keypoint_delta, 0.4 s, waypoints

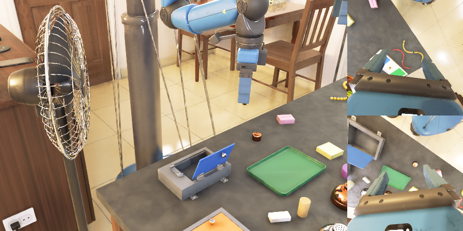R 184 390 829, 0 100 0, 22 0 98, 94. L 539 271 1129, 0 100 0, 22 0 98, 94. Base. Camera 571, -1 49 87, 100 2 0

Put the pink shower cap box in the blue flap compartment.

R502502502500500500500500500 L499499502500500499500500499 B500500500
